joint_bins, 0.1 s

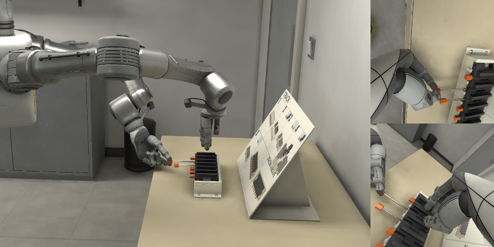R joints 84 84 -92 98 133 -49 -55, 614 -382 108, 0 0 -100, 36 93 0, 11, tips 16 37 134, 26 64 135, 7 64 136, -11 44 71. L joints 84 5 -82 86 -132 57 37, 507 -318 40, 42 -87 -26, -10 -33 94, 0, tips 17 -38 134, 18 -59 135, 7 -48 68, -11 -46 60. Torso joints 701. Base. Camera -52 -1755 645, 38 88 -30, 92 -39 2

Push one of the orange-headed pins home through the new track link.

128 128 128 128 128 128 128 25 128 128 128 128 128 128 128 128 128 128 128 128 128 128 128 127 128 128 128 0 128 128 128 128 128 128 128 128 128 128 128 128 128 128 128 128
